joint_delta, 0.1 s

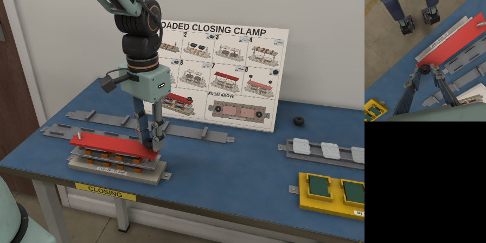R joints 45 15 44 125 -16 43 15, 405 -32 108, 2 -1 -100, 7 100 -1, 31. Torso joints 318. Base. Camera -45 -455 549, 68 50 -54, 59 -81 0

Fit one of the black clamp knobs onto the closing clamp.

R440487434499529505755490 B500500500
